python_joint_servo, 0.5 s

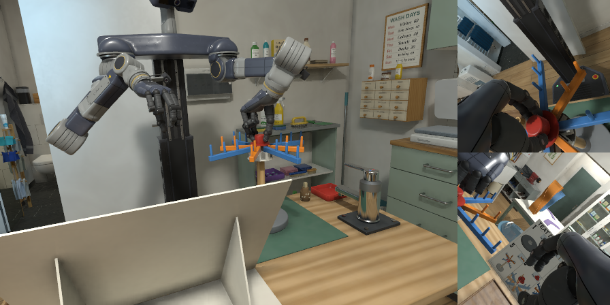R joints 46 49 -67 127 31 -82 27, 465 -93 321, 31 9 -95, 85 41 32, 37, tips 15 21 124, 24 72 125, 7 72 125, -10 40 66, -21 39 59. L joints 22 87 -88 48 117 -112 -123, 505 156 267, -1 -1 -100, 90 43 -1, 22, tips 16 -28 125, 24 -65 125, 7 -65 126, -10 -43 56, -22 -41 51. Torso joints 712. Base. Camera 1178 -178 402, -92 32 -23, 34 94 -5
right.servo_j([0.808, 0.856, -1.171, 2.225, 0.546, -1.436, 0.468])
right.gripper.move(0.037)
right.move_thumb(0.015, 0.021, 0.124)
right.move_index(0.024, 0.072, 0.125)
right.move_middle(0.007, 0.072, 0.125)
right.move_ring(-0.010, 0.040, 0.066)
right.move_little(-0.021, 0.039, 0.059)
left.servo_j([0.383, 1.525, -1.531, 0.834, 2.048, -1.959, -2.144])
left.gripper.move(0.022)
left.move_thumb(0.016, -0.028, 0.125)
left.move_index(0.024, -0.065, 0.125)
left.move_middle(0.007, -0.065, 0.126)
left.move_ring(-0.010, -0.043, 0.056)
left.move_little(-0.022, -0.041, 0.051)
torso.move(0.712)
base.move(0.000, 0.000, 0.000)

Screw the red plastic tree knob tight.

right.servo_j([0.809, 0.855, -1.171, 2.224, 0.546, -1.435, 0.468])
left.servo_j([0.384, 1.527, -1.529, 0.833, 2.048, -1.957, -2.130])
left.gripper.move(0.020)
left.move_thumb(0.015, -0.028, 0.124)
left.move_index(0.024, -0.066, 0.125)
left.move_middle(0.006, -0.065, 0.126)
left.move_little(-0.022, -0.042, 0.051)
